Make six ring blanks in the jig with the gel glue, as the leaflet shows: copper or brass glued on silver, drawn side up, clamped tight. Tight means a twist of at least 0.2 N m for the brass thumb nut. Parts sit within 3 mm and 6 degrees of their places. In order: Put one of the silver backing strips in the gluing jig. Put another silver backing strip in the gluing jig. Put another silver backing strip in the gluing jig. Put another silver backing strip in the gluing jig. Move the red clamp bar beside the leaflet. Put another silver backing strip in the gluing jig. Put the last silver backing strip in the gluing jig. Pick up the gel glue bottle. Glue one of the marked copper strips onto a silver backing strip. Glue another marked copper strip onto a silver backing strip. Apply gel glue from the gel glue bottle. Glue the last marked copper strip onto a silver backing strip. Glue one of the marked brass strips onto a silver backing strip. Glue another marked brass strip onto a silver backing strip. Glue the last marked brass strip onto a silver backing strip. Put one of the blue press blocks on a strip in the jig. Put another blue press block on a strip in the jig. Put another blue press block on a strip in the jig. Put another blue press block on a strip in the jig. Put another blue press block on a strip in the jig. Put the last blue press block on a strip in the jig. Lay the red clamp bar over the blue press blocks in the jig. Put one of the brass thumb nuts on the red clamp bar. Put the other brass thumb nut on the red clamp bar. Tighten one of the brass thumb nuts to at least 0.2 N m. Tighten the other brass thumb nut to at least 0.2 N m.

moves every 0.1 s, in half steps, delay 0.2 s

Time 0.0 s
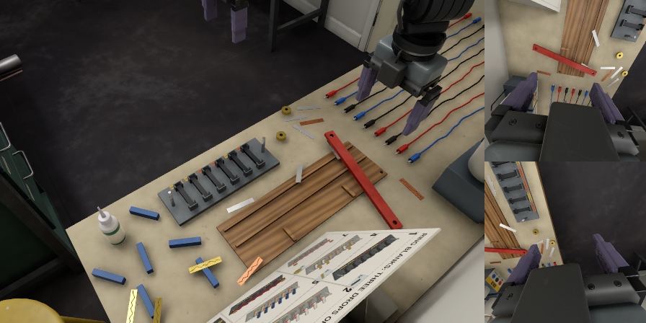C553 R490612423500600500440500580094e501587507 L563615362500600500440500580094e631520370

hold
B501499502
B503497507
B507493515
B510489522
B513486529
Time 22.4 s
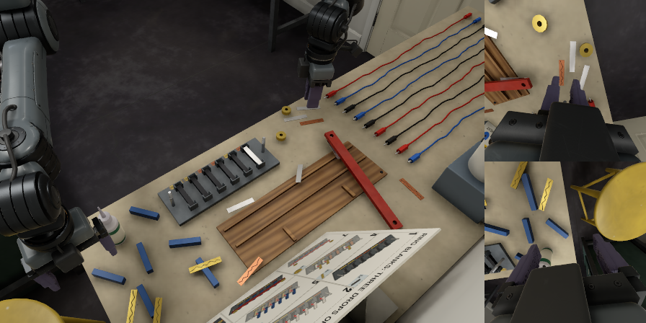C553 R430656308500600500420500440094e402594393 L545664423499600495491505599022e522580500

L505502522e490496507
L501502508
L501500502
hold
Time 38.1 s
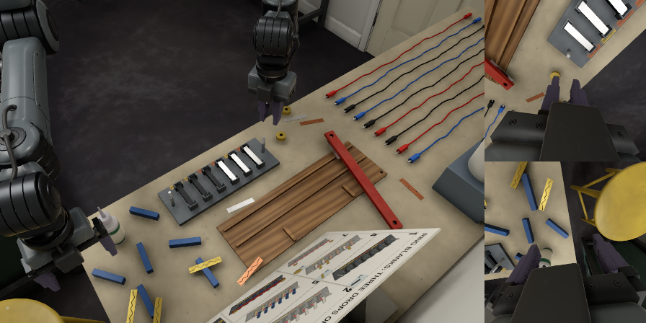C553 R430656308500600500420500440094e402594393 L520658402503600495415505552022e509585492

L553518551504556500500
L550526548505556502500e504500500
L545534543504554500500e539498505
L543538538504550500500e558494514
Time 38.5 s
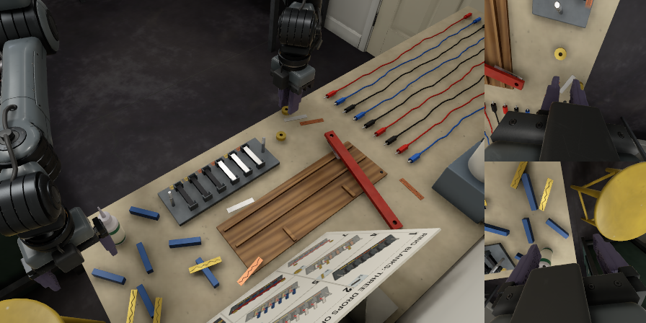C553 R430656308500600500420500440094e402594393 L531662414501600497446503584022e505584494

L530534528503538501500
L519524518503524501500
L507514510
L502504504500502500500
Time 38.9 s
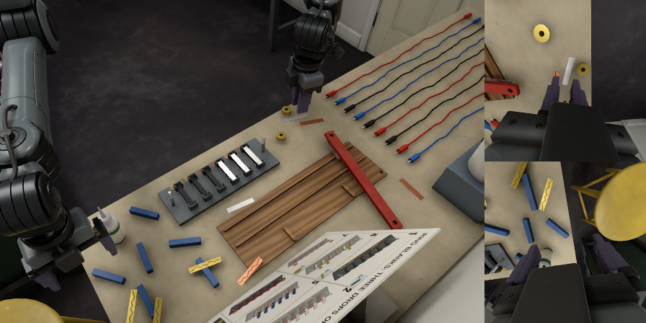C553 R430656308500600500420500440094e402594393 L538669421500600500473500596022e516582497

hold
L500500500
L500502500500500500478
L500504500
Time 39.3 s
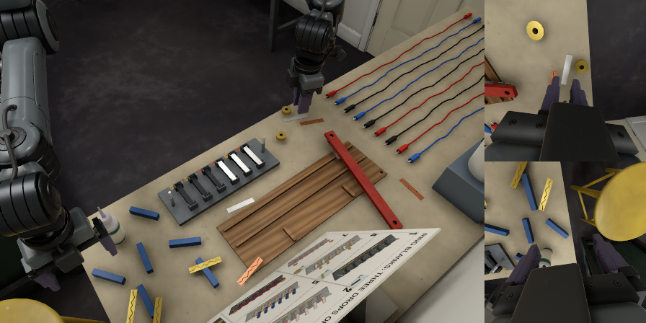C553 R430656308500600500420500440094e402594393 L538669421500600500474500597022e517582497

L500506500
L500508500
L500508500
L499508498
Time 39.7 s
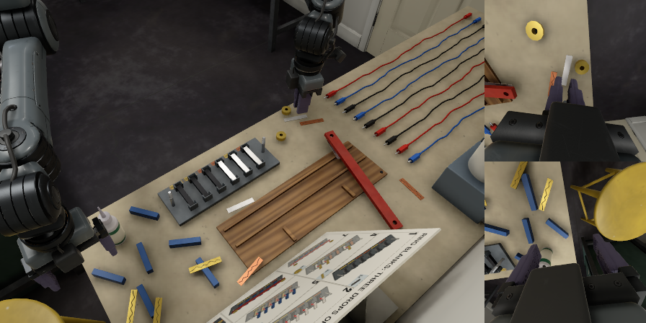C553 R430656308500600500420500440094e402594393 L538671421500600500474500597000e518582497

L499508498
L500508500
L498512501
L500520500
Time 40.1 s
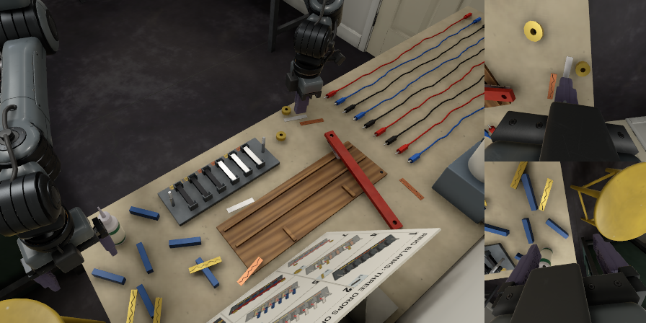C553 R430656308500600500420500440094e402594393 L538672421500600500474500597000e520582497

L500526500
L500524500
L500518500
L500510500
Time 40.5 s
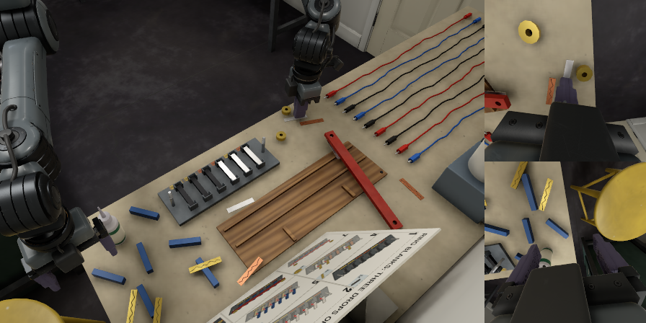C553 R430656308500600500420500440094e402594393 L538677421500600500474500597000e523582496

hold
hold
L504504505
L507504510
L510506513
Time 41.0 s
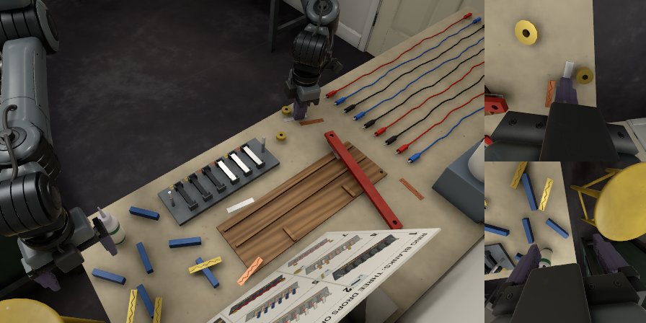C553 R430656308500600500420500440094e402594393 L538678421500600500474500597000e523582496

L511506515
L512506517
L509506516
L506506513
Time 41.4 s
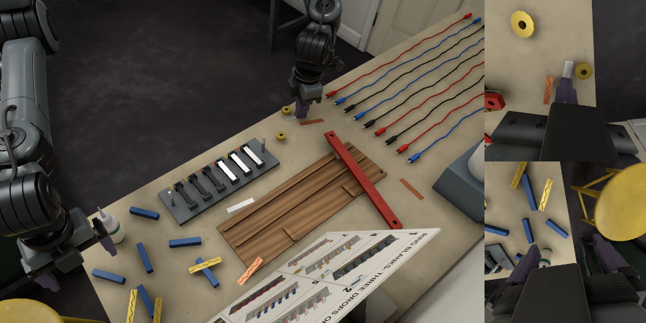C553 R430656307500600500420500440094e402594393 L540678423500600499474501597000e524581498

L501504508
L501496506
L500490504
L500490500
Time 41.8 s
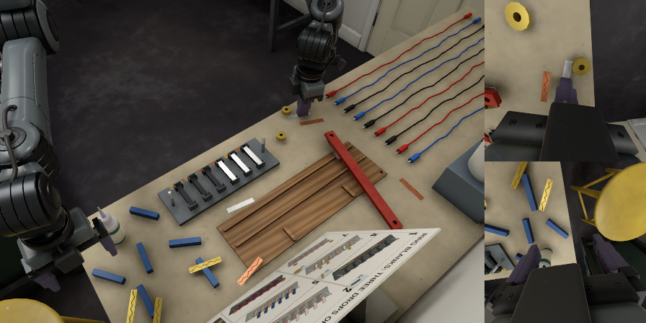C553 R430656308500600500420500440094e402594393 L541678425500600500474500597000e524580499

hold
hold
hold
L497486497500500500522
L494474496
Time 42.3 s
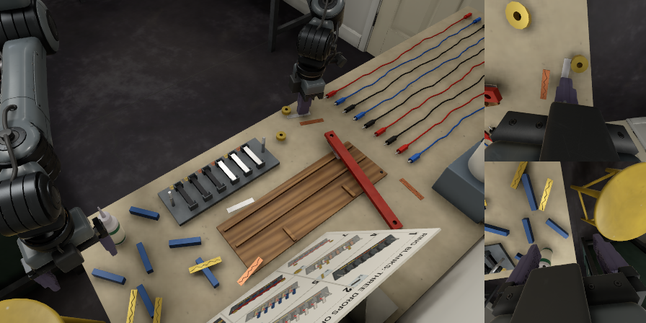C553 R430656308500600500420500440094e402594393 L541677425500600500474500597000e524580499

L490470493
L488472492
L491484495
L497496499
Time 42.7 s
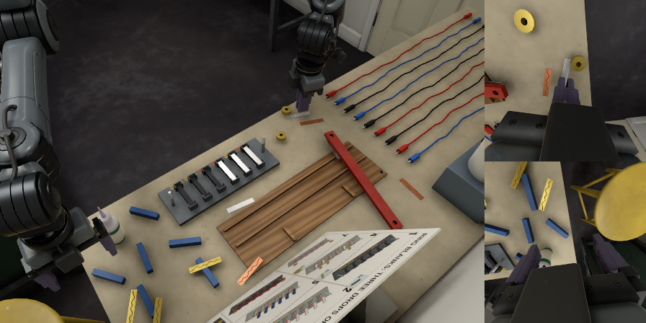C553 R430656308500600500420500440094e402594393 L539671424500600500474500597017e520580499

hold
hold
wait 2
L500512500e500502500
L498526501
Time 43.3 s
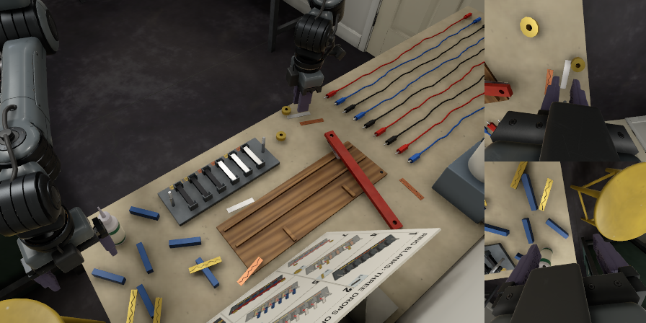C553 R430656308500600500420500440094e402594393 L538670423500600500474500597022e520581499

L498534501
L500532500
L500526500
L500518500
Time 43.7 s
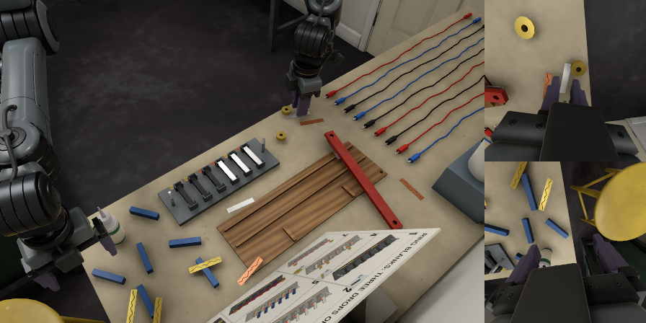C553 R430656308500600500420500440094e402594393 L538676423500600500474500597022e523581498

L500508500
hold
hold
hold
L499502498
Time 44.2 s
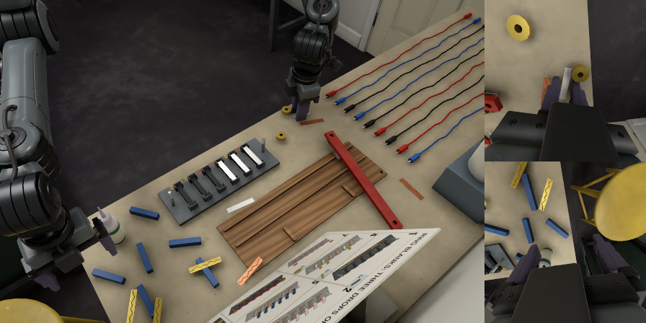C553 R430656308500600500420500440094e402594393 L538678423500600500474500597021e524581498

hold
hold
L500502500500498500478
hold
L500502500500500500500
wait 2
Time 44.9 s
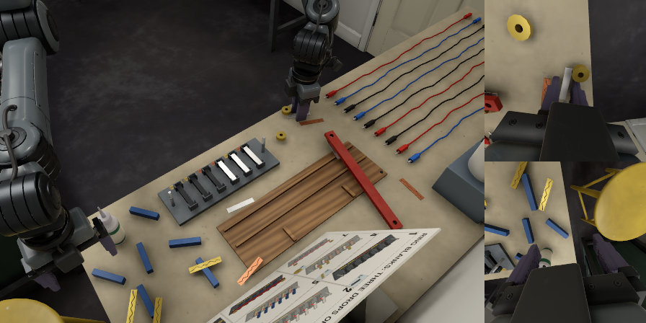C553 R430656308500600500420500440094e402594393 L538678423500600500474500596022e524581498

hold
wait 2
L496494491500498500500
L493484484500496500500
L494466485500486500500
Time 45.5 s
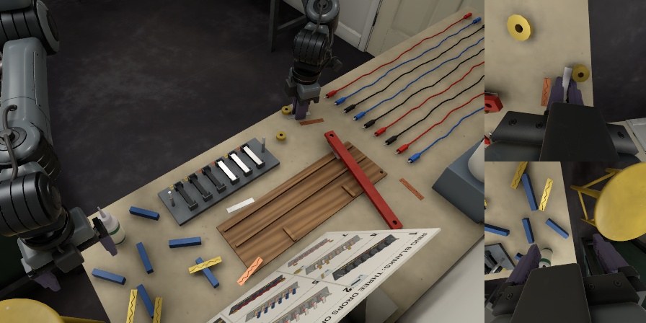C553 R430656308500600500420500440094e402594393 L538678423500600500474500596011e523581498

L492452492500474500500
L470456487500460500500
L447468475500448500500
L430484465500444500500
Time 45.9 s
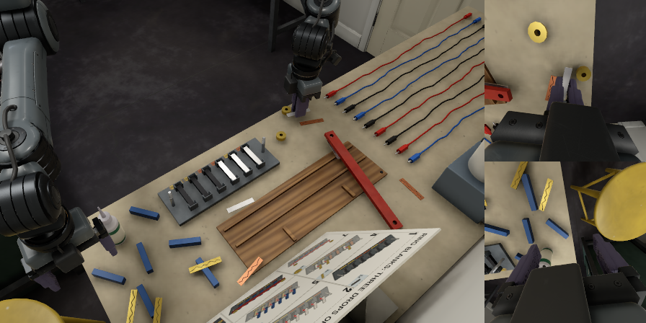C553 R430656308500600500420500440094e402594393 L536670420500600500460500591011e513583497

L424496461500442500500
L422500462500442500500
L420498461500444500500
L419498459500444500500
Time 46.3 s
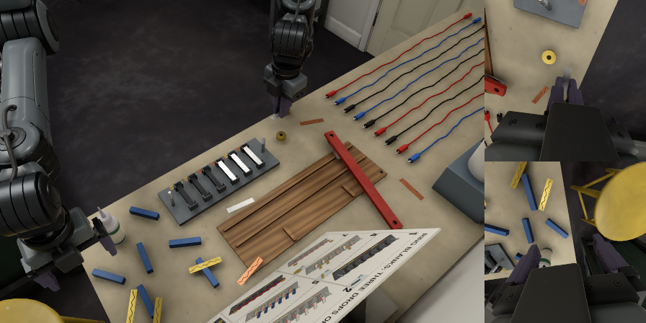C553 R430656308500600500420500440094e402594393 L521667412500600500424500565011e510584496

L422500458500444500500
L433500447501444502500
L443500435501442502500
L450500426498442501500
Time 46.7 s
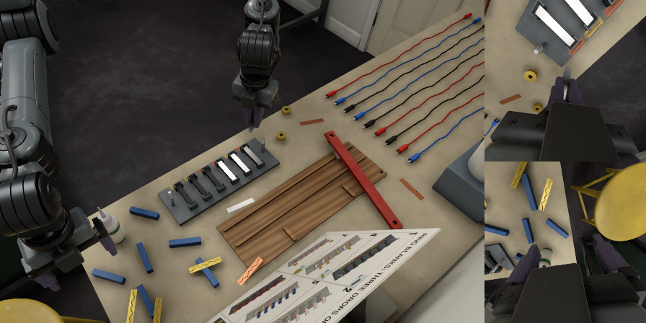C553 R430656308500600500420500440094e402594393 L503667403500600500404500527011e513588487

L457500423500444500500
L459500422500444500500
L458498420500442500500
L461498426500446500500
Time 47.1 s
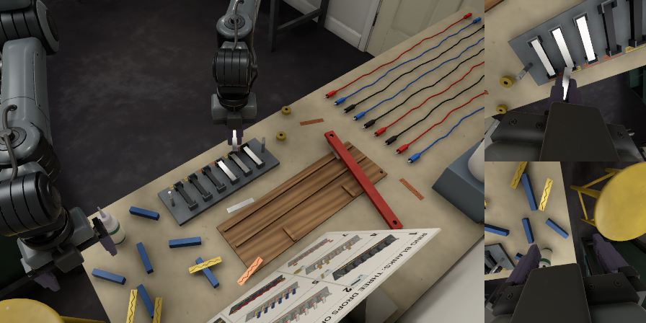C553 R430656308500600500420500440094e402594393 L493667386499600500401499483011e509593470

L463498431500452500500
L472500447500464500500
L481500462500476500500
L492500482
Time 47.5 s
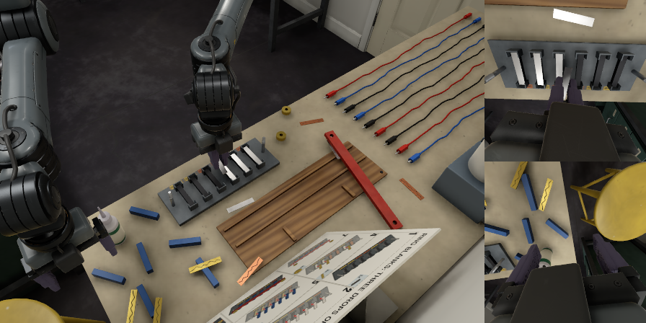C553 R430656308500600500420500440094e402594393 L485667370499600500416500446011e503594454

hold
L500500500498500501500
hold
hold
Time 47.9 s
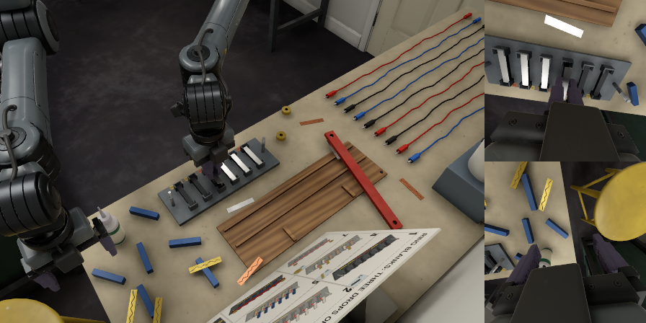C553 R430656308500600500420500440094e402594393 L483667366499600500420500440011e502594451

L503510501501500497500
L503520501
L500522500
L500518500
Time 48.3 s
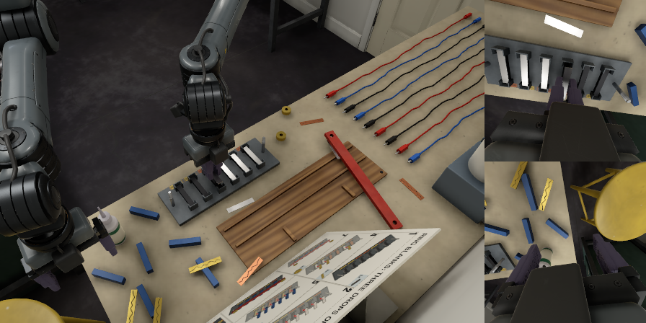C553 R430656308500600500420500440094e402594393 L483669367500600500420500440011e502594451

L501516502
L501512502
L500508500
hold
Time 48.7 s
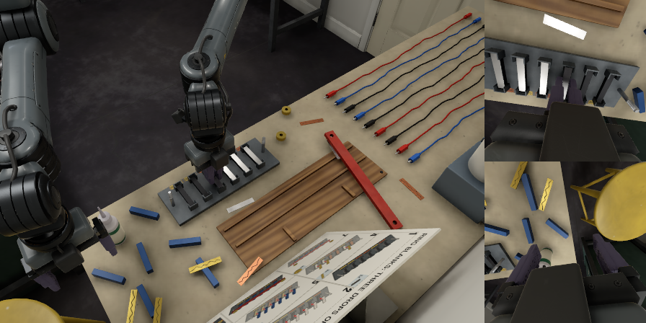C553 R430656308500600500420500440094e402594393 L483673367500600500420500440011e500593450

hold
hold
L500500500500498500523
hold
L500500500500500500500
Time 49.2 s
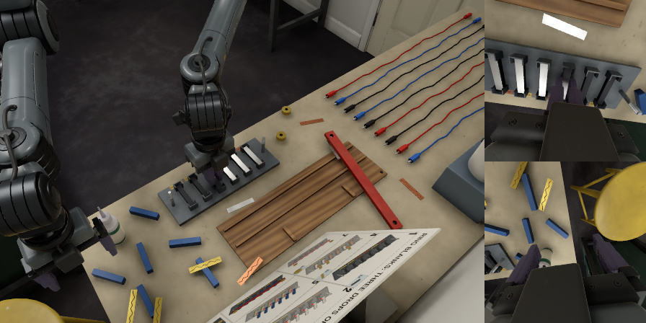C553 R430656308500600500420500440094e402594393 L483673367500600500420500440011e500593450

hold
hold
hold
L500492500
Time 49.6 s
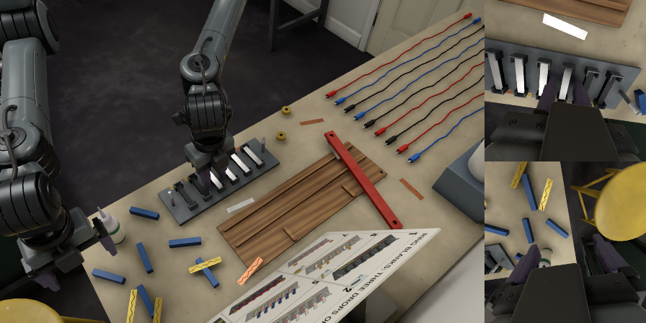C553 R430656308500600500420500440094e402594393 L483673367500600500420500440034e500593450

L500478500
L515464504500502500500
L538454512500504500500
L563462520503504501500
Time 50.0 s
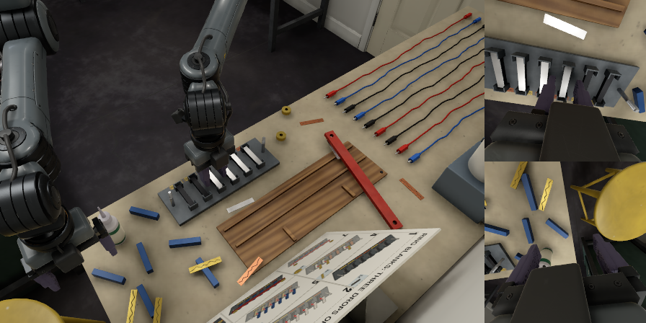C553 R430656308500600500420500440094e402594393 L484670367500600500420500440034e503594452

L585480524503506503500
L595494528503508503500
L599500531503508501500
L600500528503508501500
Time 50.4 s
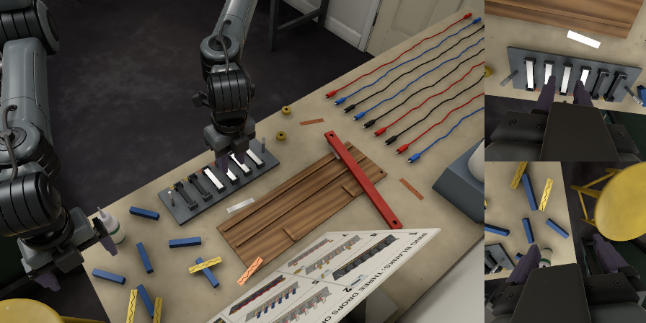C553 R430656308500600500420500440094e402594393 L499663371499600501418500443034e506594459

L598500529503508501500
L598500529503508501500
L599500531503508501500
L599498526503508501500
